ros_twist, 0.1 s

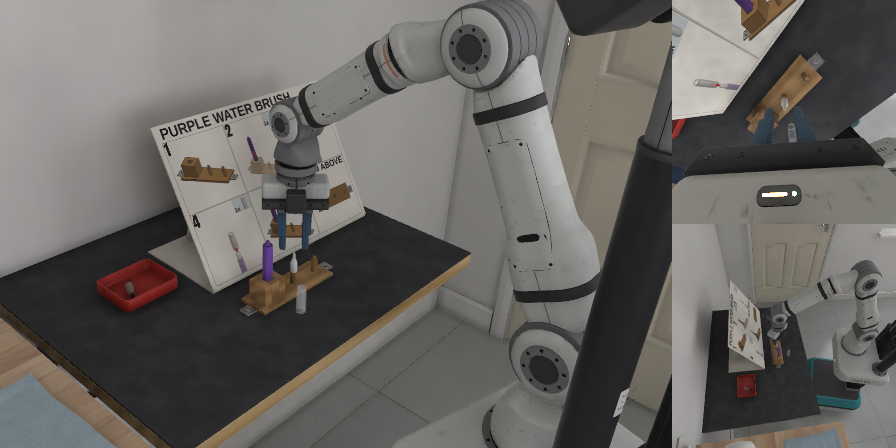R 543 119 90, 0 0 -100, -48 -88 0, 28. Camera -350 674 709, 71 -51 -48, -56 -83 5

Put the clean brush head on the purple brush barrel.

twist: {linear: {x: -0.005, y: -0.008, z: -0.103}, angular: {x: 0.00, y: 0.00, z: 0.00}}
gripper: {position: 0.028}
